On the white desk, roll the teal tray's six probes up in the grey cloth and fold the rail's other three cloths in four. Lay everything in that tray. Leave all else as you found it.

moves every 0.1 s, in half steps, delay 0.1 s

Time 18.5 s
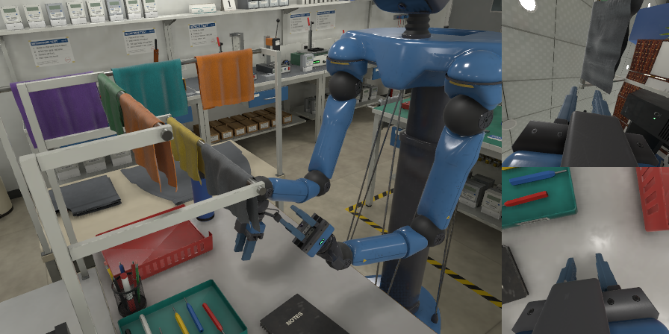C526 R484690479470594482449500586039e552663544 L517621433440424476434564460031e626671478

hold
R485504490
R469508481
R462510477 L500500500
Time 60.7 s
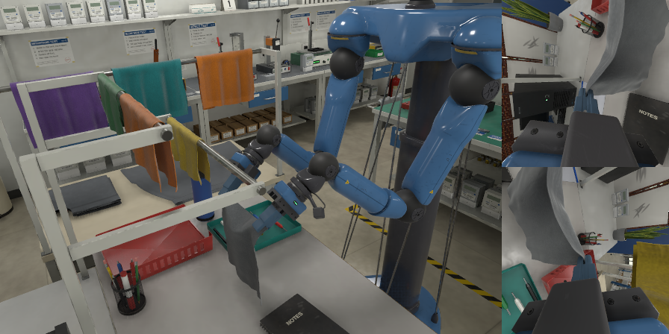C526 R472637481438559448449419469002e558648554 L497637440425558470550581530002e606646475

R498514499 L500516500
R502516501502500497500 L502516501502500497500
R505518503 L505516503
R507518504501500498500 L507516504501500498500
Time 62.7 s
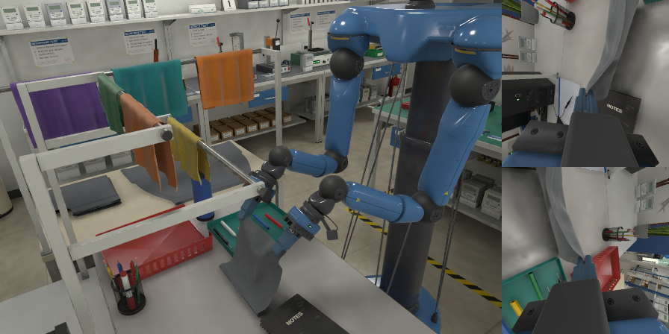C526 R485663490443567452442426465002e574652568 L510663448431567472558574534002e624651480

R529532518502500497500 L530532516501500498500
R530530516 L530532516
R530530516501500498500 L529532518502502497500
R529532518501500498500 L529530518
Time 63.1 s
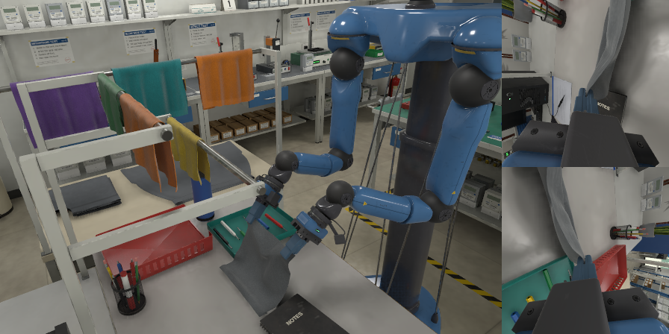C526 R491669493444568453441427465002e580653573 L516670451432568473559573535002e632652482

R529530518502498497500 L528530516503500499500
R527530517 L528530516503500499500
R528528516501500498500 L527528517502500497500
R526528515 L525526516
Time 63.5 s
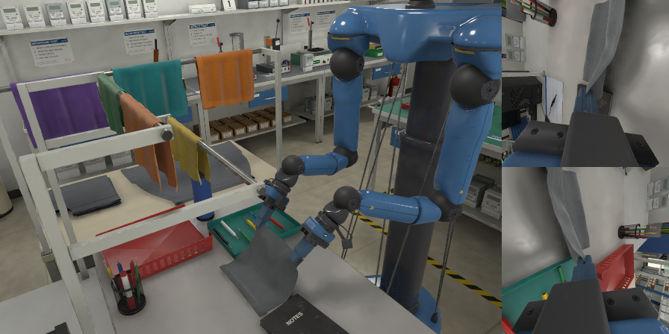C526 R498676497446570453440429464002e586652579 L522677455433569474560572536002e639653483

R525528516502500497500 L526528515501500498500
R525528516 L526528515502500497500
R528528516504500497500 L525528516
R526528515504500497500 L525528516502500497500
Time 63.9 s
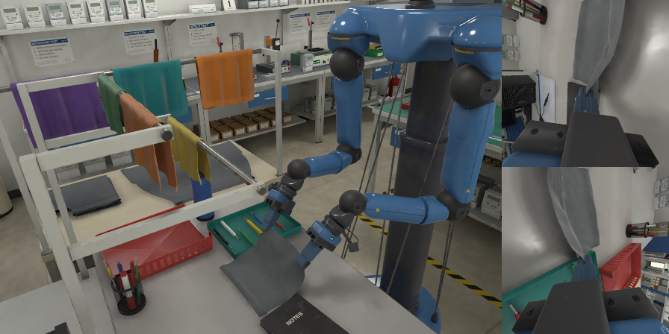C526 R503683501447571454439430463002e591651584 L528683459434571475561570536002e645653484

R527528517502500497500 L528528516502500497500
R527528517 L528528516502500497500
R527528517502500497500 L526528515
R524524514 L525526516502500497500
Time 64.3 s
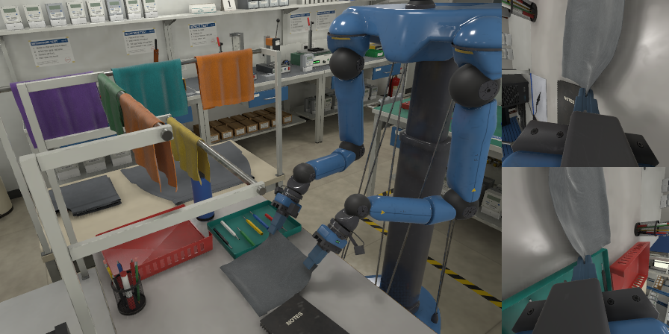C526 R509689504448573455438432462002e595650589 L534689462436573475563568537002e651652484

R514514508 L515516510
hold
hold
R500500500
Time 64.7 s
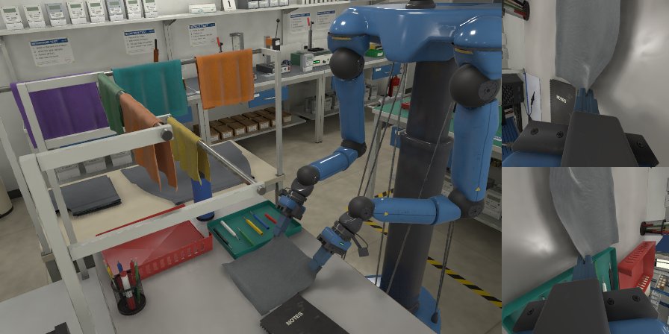C526 R513692506449574456437433461002e597649591 L537693464437574476564567538002e654652484

hold
R503502502 L502500501
R512510507501500498500 L512510507
R521518512502500497500 L521520512501500498500
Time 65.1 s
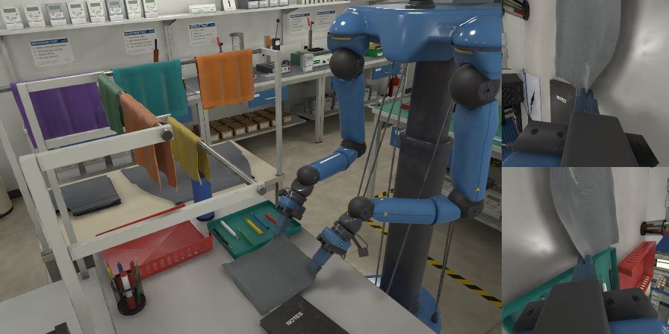C526 R513692506449574456437433461002e597649591 L537693464437574476564567538002e654652484

R524522515 L524522514502500497500
R524522515502500497500 L525522516502500497500
R524520514 L524520515502500497500
R521516512501500498500 L521516512
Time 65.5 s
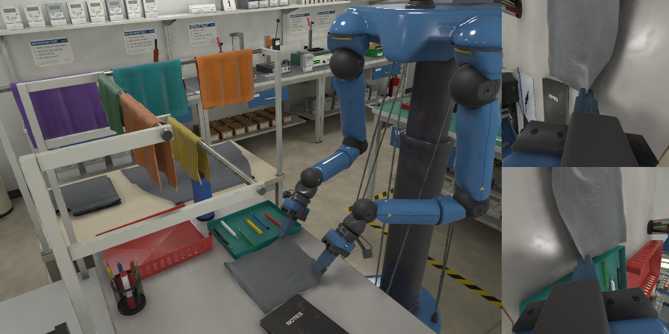C526 R518697509451575457435435461002e599648595 L542697467438575477565566538002e659651484

R518514512501500498500 L519514511
R518512512 L519512511
R517510510 L517510510
R517510510 L517510511
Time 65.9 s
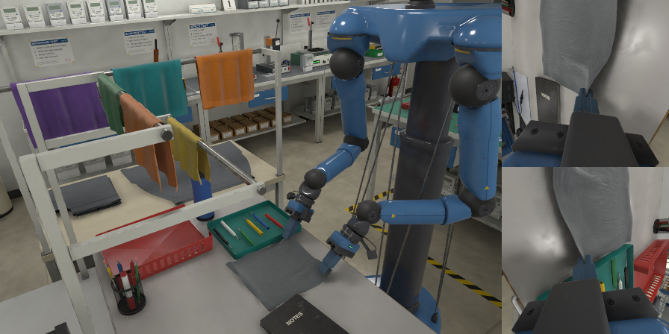C526 R522700512452576457434436460002e601646598 L547701470439576477566565539002e662650483

R516508509 L515510510
R516508509 L514508508
R514506508 L514506508
R511506509 L514504508
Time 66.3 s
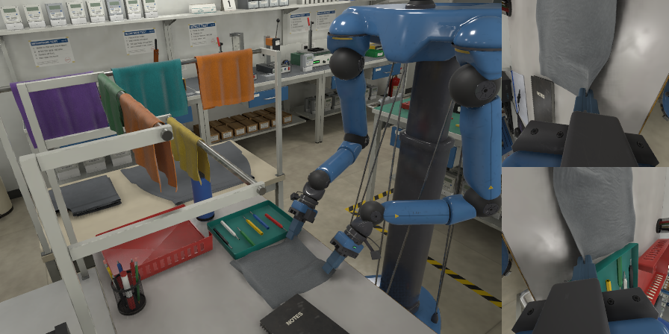C526 R526702514452576457434436460002e602645602 L550703472439576477566565539002e665649482

R506502506 L509502505
R503500502
hold
hold
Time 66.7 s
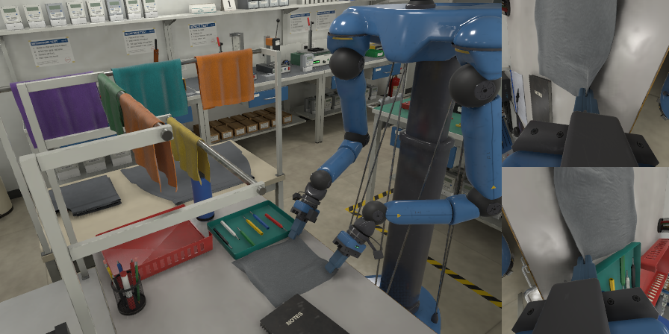C526 R527703515452576457434436460002e603644603 L552703473439576477566565539002e667649482

R505500503501500498500 L505500503501500498500
R510500506 L510500508502500497500
R512500507501500498500 L511500509
R511500509502500497500 L512500507502500497500
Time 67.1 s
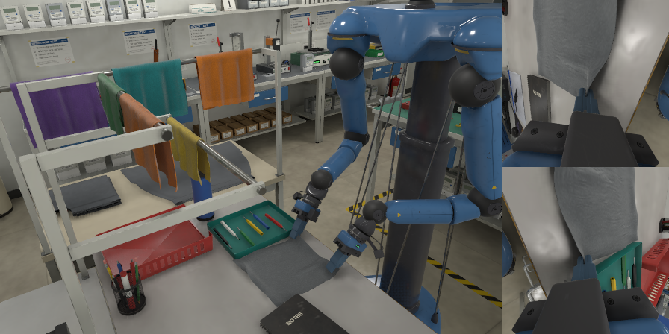C526 R529703516452577457434437460002e603644604 L553703474440577478566564539002e668649482

R511500509 L512500507
R511500509501500498500 L510500506501500498500
R512498507501500498500 L510500506501500498500
R512498507502500497500 L511500509504500497500
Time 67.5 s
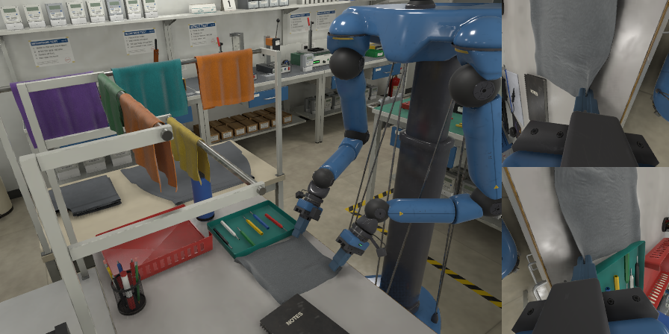C526 R531703518454578458433438459002e604643606 L556704475441578478567562540002e669648481

R510500506502500497500 L511500509
R510500508 L512500507501500498500
R506500506501500498500
hold
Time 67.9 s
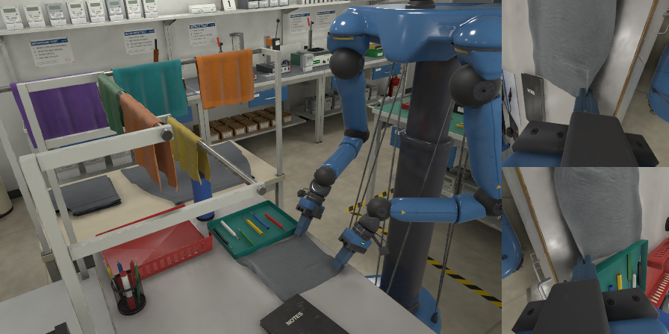C526 R533703519455579459432440459002e604642608 L558704477442579479568561541002e671647480

hold
hold
hold
R489482491499500502500 L488482493499500502500
R475466484497500505500 L474464485498500503500
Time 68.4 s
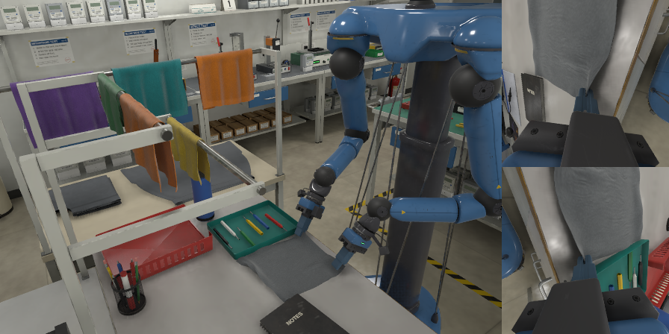C526 R533703519455580459431440458002e604642608 L558703477442579479568561541002e671647480

R468460480497500505500 L469460481498500503500
R468460480497500505500 L469462481495500504500
R469460481497500505500 L468460480495500504500
R469460481497500505500 L469460481497500505500
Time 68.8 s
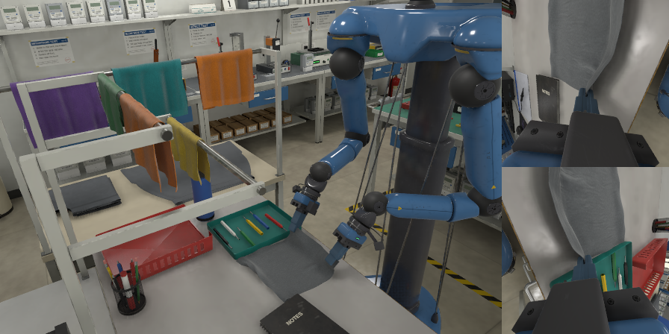C526 R527694515452577457434436460002e604644604 L551694473439576477566564539002e667649482

R469460481497500505500 L469460481497500505500
R469462481497500505500 L469462483497500505500
R469462481497500505500 L469462483497500505500
R468462480497500505500 L469460481497500505500
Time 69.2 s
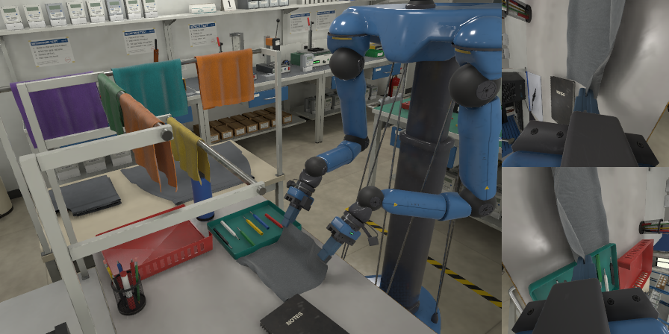C526 R520686511449574456437433461002e602646599 L544686468436573476564567538002e662650484

R468464480497500505500 L469462481497500505500
R469462481497500505500 L469464483497500505500
R469462481497500505500 L467462482497500505500
R469464483497500505500 L469462481497500505500
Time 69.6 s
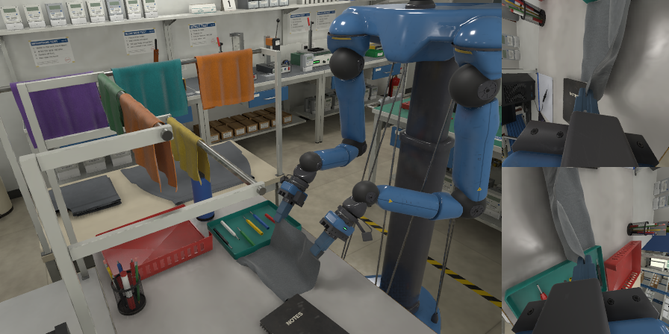C526 R513677506446571454439430463002e598649593 L538678464434570475561570536002e656651484

R467462482494500506500 L469462481496500507500
R468460480494500506500 L468462480496500507500
R468460480496500507500 L467460482496500507500
R466458479496500507500 L465458481494500506500
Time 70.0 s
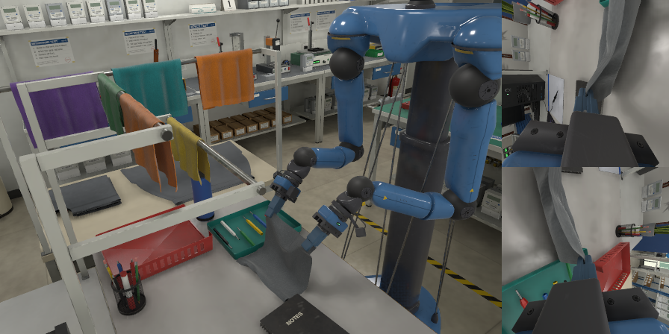C526 R506669502443567452443426465002e593651587 L530669460430566473558574534002e649652484

R466458479496500507500 L466456479494498506500
R466456479496500507500 L466456479495500509500
R466456479496502507500 L465456481495500509500
R466456479495500509500 L467456482496500507500
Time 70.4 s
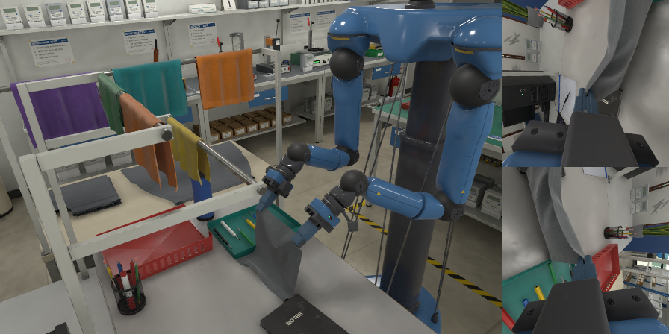C526 R498660497440562450446422467002e587652580 L523660456427562470553579531002e641653483

R466458479495500509500 L468456480496500507500
R465458481496500507500 L466458479496500507500
R467460482496500507500 L465460481496500507500
R468464480496500507500 L467462482495500509500
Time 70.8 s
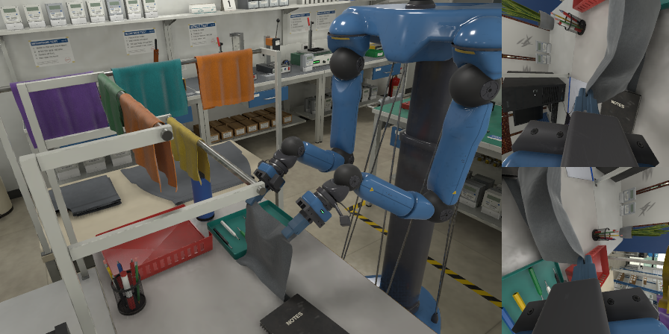C526 R491650493437557448451418470002e581653573 L515651451424557469550582529002e632652482

R468468480496500507500 L469466481495500509500
R469468481495500509500 L469470481496500507500
R469472481493500508500 L469474483496500507500
R471478482494500506500 L470478484496500507500
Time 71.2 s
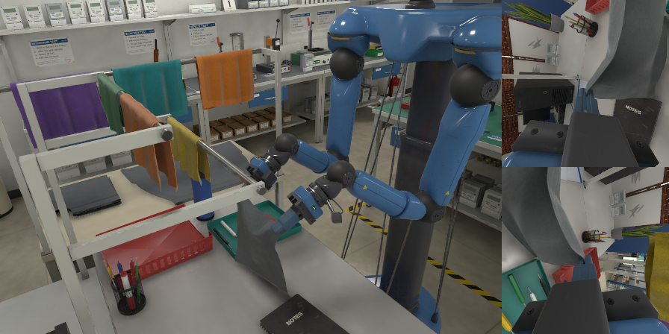C526 R484643489433552446456415473002e575652568 L508644447421552467545585526002e624651480

R472482484496500507500 L473482483496500507500
R472486484496500507500 L473486483496500507500
R474492485497500505500 L474490485496500507500
R475494484497500505500 L476494486497500505500
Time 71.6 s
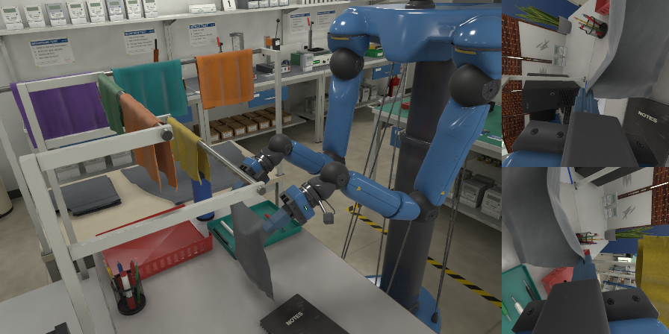C526 R477640485431547445460412475002e570652564 L502640443419547466540588524002e619650479

R476496485 L476496485498500503500
R476496486498500503500 L476496485498500503500
R476496486498500503500 L476494486498500503500
R478496486498500503500 L477496487498500503500
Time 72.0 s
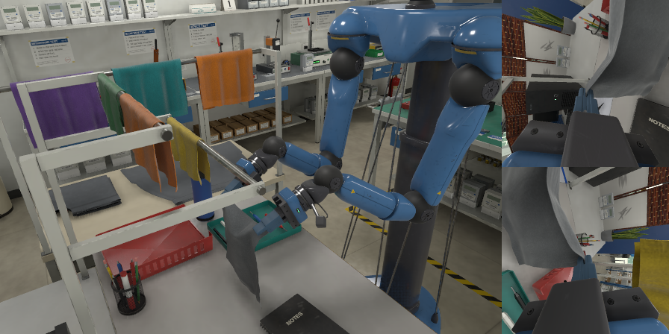C526 R472639482430544444462411477002e566651561 L496639440417544465538590522002e615649477

R478496486498500503500 L478496486498500503500
R479496488498500503500 L478496486498500503500
R479496488498500503500 L479496488498500503500
R479496488497500505500 L479498488496500503500
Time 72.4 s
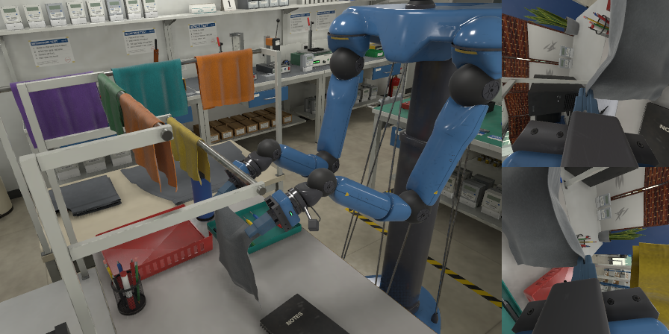C526 R467639479429542443464409478002e563650558 L491639437416541464536591521002e611648476

R480498487 L480496487495500504500
R482498488498500503500 L482496488
R481498489498500503500 L483498490498500503500
R483498490498500503500 L483498490498500503500
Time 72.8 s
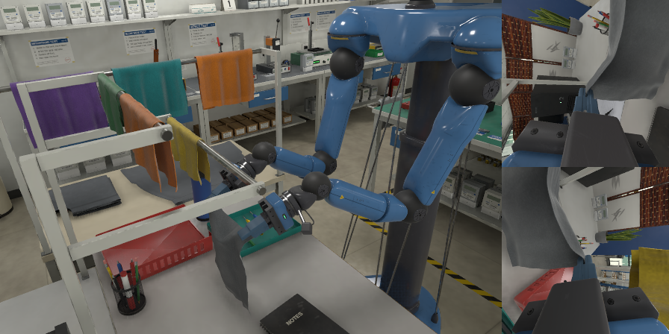C526 R462638476428539443467408479002e560649556 L487638434415539464534592519002e608647475

R490498494 L490498494
hold
hold
hold
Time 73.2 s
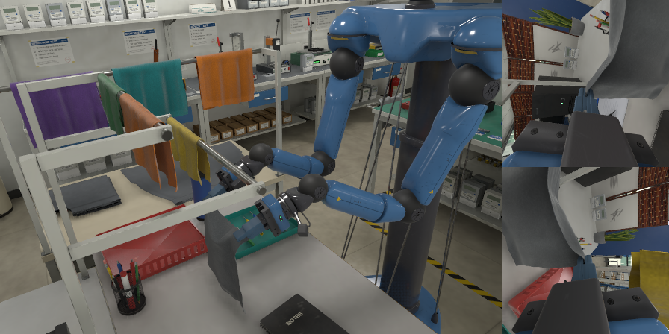C526 R460638475427538442468407480002e559649555 L485638433415537463533593519002e607646474

hold
hold
hold
hold
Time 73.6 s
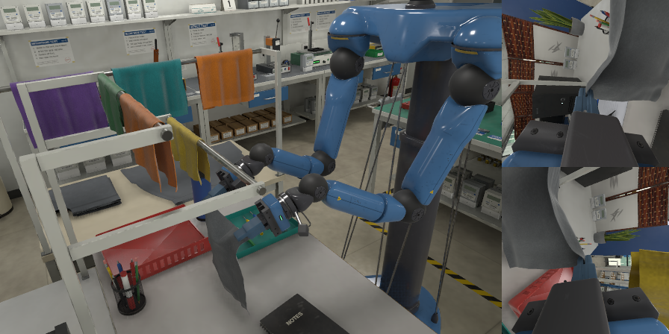C526 R460638475427538442468407480002e559649555 L485638433415537463533593519002e607646474

hold
hold
hold
hold
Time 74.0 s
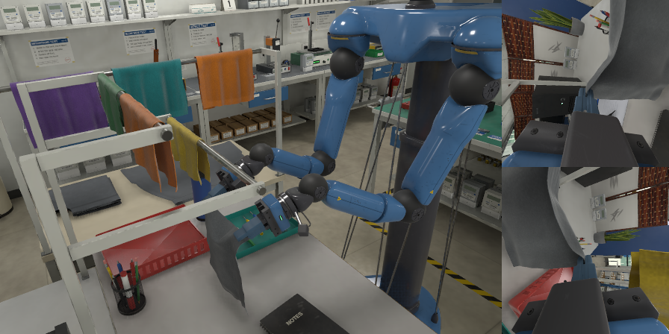C526 R460638475427538442468407480002e559649555 L485638433415537463533593519002e607646474

hold
hold
hold
hold
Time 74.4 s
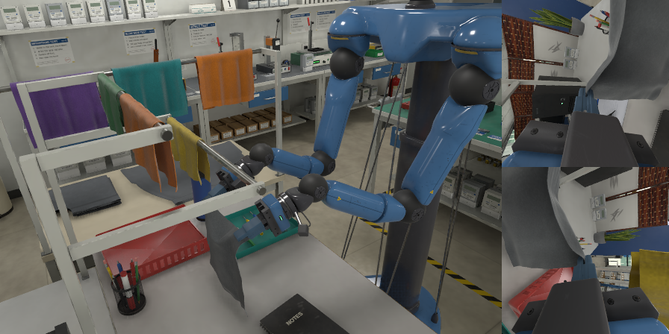C526 R460638475427538442468407480002e559649555 L485638433415537463533593519002e607646474

hold
hold
R509506505501500498500 L509506505
R517512510502500497500 L516512509502500497500
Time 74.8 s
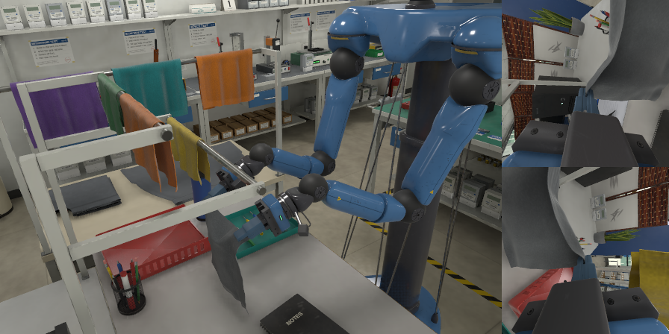C526 R460638475428538442468408480002e559649555 L485638433415537463533593519002e607646474

R521514512502500497500 L521514512
R523512513502500497500 L523512513504500497500
R523512513502500497500 L523512513504500497500
R524512514502500497500 L524510515502500497500
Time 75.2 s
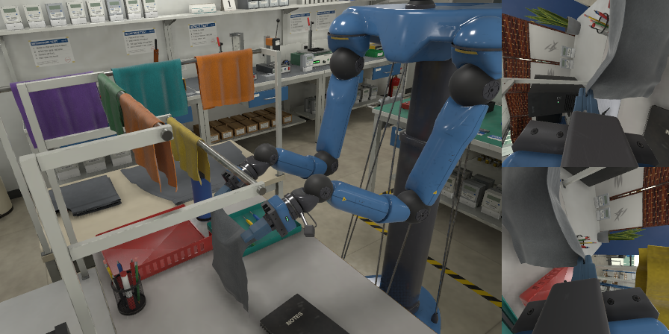C526 R465641477429541443465409478002e562650558 L490641436416540464535591521002e610647475

R525510516 L525510516502500497500
R527508517502500497500 L528510516502500497500
R528508516 L528508516502500497500
R530508516502500497500 L529508518
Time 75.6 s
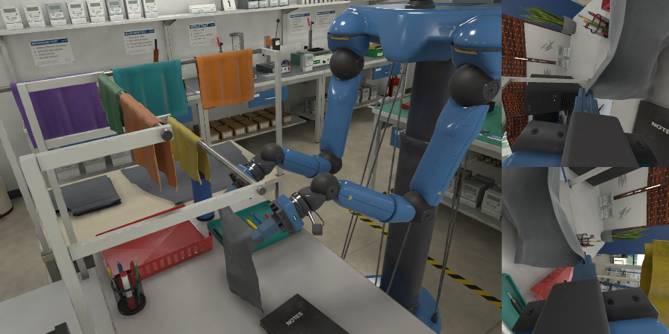C526 R471643481430543444463410477002e567651561 L495644439417543465537590522002e615649477

R529508518502500497500 L527508517501500498500
R529508518502500497500 L530510516502500497500
R527510517 L528510516502500497500
R528512516502500497500 L527512517502500497500
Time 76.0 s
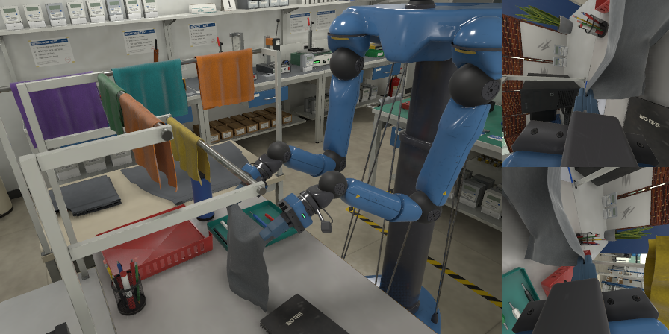C526 R477645485431546444461411476002e571652565 L502646443418545465539589523002e621651479

R526512515503500495500 L525512516503500495500
R524514515503500495500 L526514515503500495500
R524514515503500495500 L524514514503500495500
R526518515504500493500 L524518515504500493500
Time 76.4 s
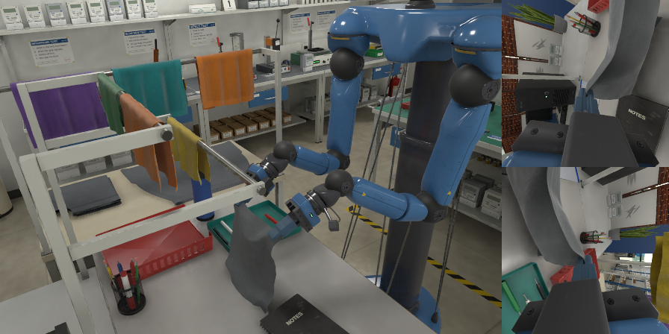C526 R483648488432549445458413474002e576653569 L508649446420549466542587525002e626652480

R524518514503500495500 L524518515504500493500
R524518514503500495500 L524520514503500495500
R524520514504500493500 L524520514503500495500
R524522515504500493500 L524522514503500495500
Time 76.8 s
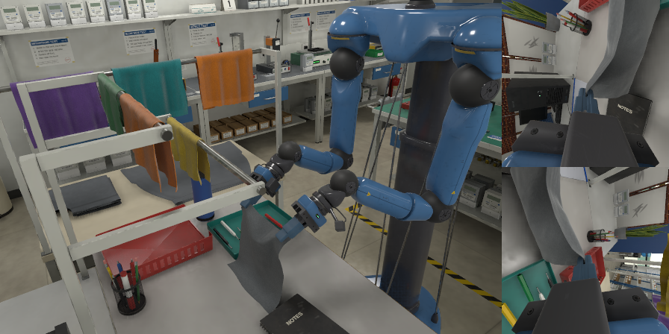C526 R488653491435554447454416472002e580653572 L513653449422553467546584527002e631652482

R524524515503500495500 L524524514504500493500
R524524515503500495500 L524524515503500495500
R524526515503500495500 L524526515503500495500
R524528514505500496500 L524528515505500496500
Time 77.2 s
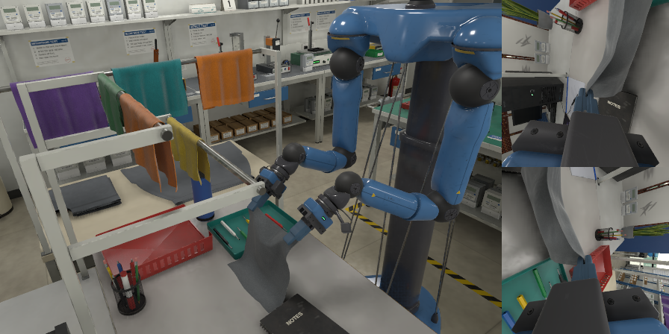C526 R493658494437558448450419470002e584653576 L518658453424557468550582529002e636653483

R524532514505500496500 L524532514505500496500
R525534516503500495500 L524532514503500495500
R525534516503500495500 L524534514503500495500
R523532513503500495500 L522532514503500495500
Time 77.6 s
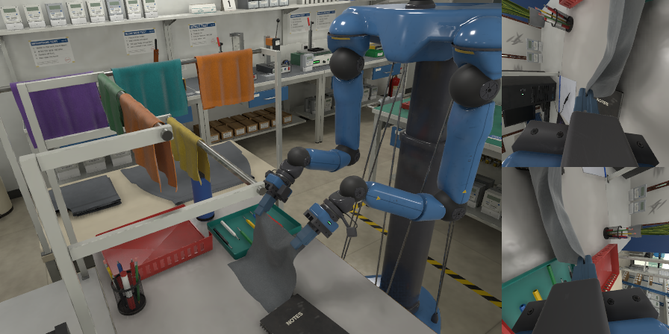C526 R499665498439561450447421468002e588652581 L523665456426561470553579531002e642653484

R514520508 L515522510
hold
hold
hold
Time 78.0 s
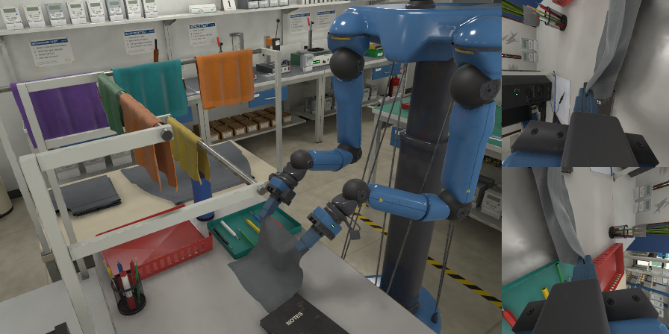C526 R501669499440563450446423467002e591651584 L526669457427562471554578532002e645653484

hold
hold
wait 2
R514518508501500498500 L512518507501500498500
R525538516502500497500 L526538515502500497500
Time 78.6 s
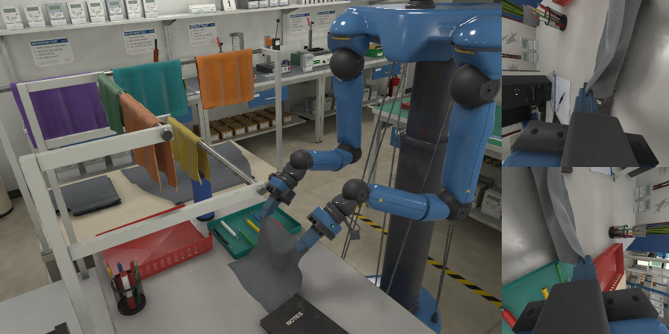C526 R501669499440563450446423467002e591652584 L526669457428562471554578532002e645653484

R531544519503500495500 L531544517503500495500
R531542517503500495500 L531542517503500495500
R530540516503500495500 L529540518503500495500
R527540517503500495500 L527540517503500495500
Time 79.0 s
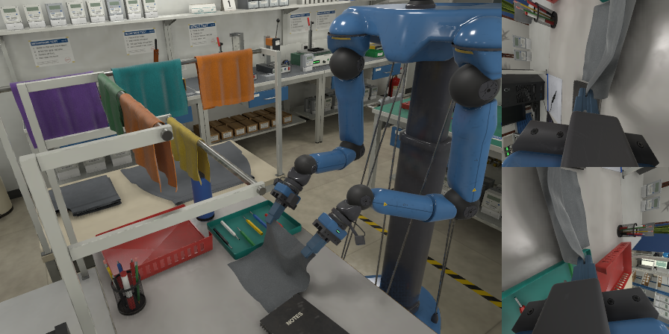C526 R507677503442566451443425466002e595650589 L532678461430565472556576533002e652652484

R525538516503500495500 L526538515503500495500
R527536517503500495500 L526536515503500495500
R526532515503500495500 L525532516503500495500
R524532514503500495500 L524530515505500496500
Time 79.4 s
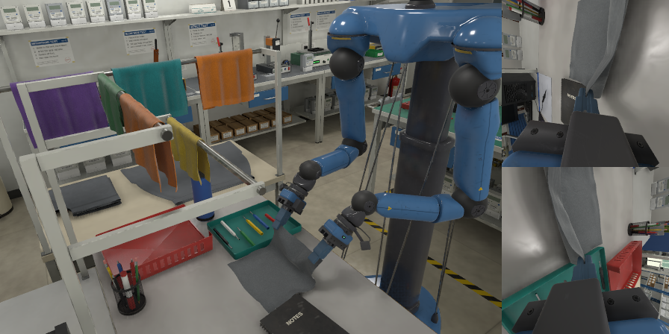C526 R513686506445569453441428464002e599648594 L538686464432568473559573535002e657651484

R522530514502500497500 L523530513505500496500
R524530515502500497500 L523530513503500495500
R523526513503500495500 L522528514
R523526513 L522526514502500497500
